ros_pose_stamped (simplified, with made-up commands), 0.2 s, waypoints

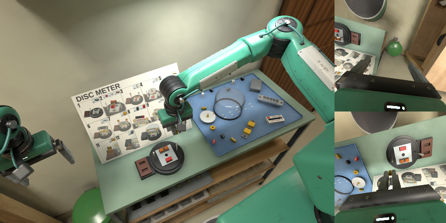R 494 42 133, 0 0 -100, 12 99 0, 11. L 478 443 271, -1 -1 -100, 0 100 -1, 110. Base. Camera 109 242 763, 59 -26 -76, -48 -87 -7
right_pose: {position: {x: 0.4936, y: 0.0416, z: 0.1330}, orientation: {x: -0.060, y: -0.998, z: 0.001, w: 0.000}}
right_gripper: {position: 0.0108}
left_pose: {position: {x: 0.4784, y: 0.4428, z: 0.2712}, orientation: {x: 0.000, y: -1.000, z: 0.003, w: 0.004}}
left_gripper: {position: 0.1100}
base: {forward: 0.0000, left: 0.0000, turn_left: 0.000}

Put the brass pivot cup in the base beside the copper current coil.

right_pose: {position: {x: 0.4799, y: 0.0831, z: 0.1181}, orientation: {x: -0.047, y: -0.999, z: -0.002, w: 0.002}}
right_gripper: {position: 0.0003}
left_pose: {position: {x: 0.4785, y: 0.4428, z: 0.2711}, orientation: {x: 0.000, y: -1.000, z: 0.003, w: 0.004}}
base: {forward: 0.0000, left: 0.0001, turn_left: 0.000}
